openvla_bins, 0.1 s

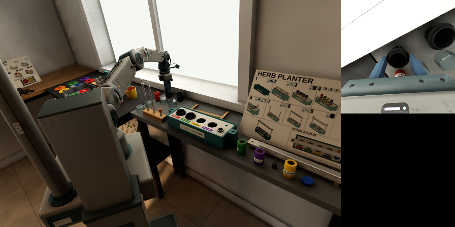R -18 -160 1414, 14 85 50, 38 42 -82, 54. Base. Camera 624, -14 -86 -50

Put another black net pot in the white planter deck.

128 128 128 128 128 128 78 128 128 128
